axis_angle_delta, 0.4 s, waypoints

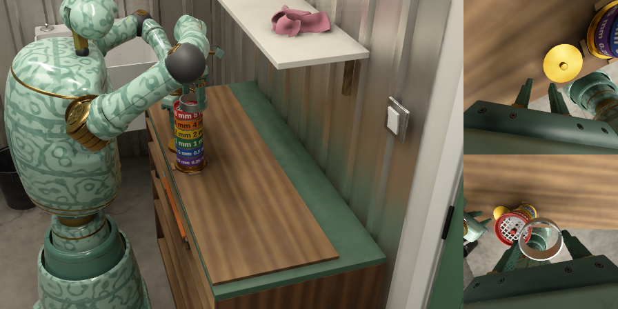R 391 -65 290, 0 -1 -100, 26 -96 1, 82. L 380 177 78, 0 0 -100, -70 -72 0, 33. Base. Camera 76 -1545 1076, 23 80 -55, 96 -28 0

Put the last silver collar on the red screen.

right position: -0.3 6.6 -0.4; rotation: 0.99 -0.12 -0.01 0.5; gripper: 7.0
left position: 0.0 0.0 0.1; rotation: -0.86 -0.17 0.48 0.1
base: 0.0 0.0 0.0
